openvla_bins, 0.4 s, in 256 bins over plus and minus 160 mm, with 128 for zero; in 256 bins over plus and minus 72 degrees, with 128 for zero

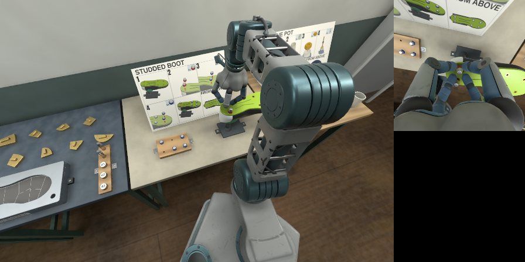R 124 -125 670, 0 54 84, 97 21 -13, 24, tips 0 -22 157, 21 0 157, 0 21 157, -22 0 157. Base. Head 25 57. Camera 1494, 0 -54 -84

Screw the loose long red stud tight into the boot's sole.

128 128 127 128 84 58 40 128 128 128 128 128 128 128 128 128 128 128 128 128 128 128 128 128
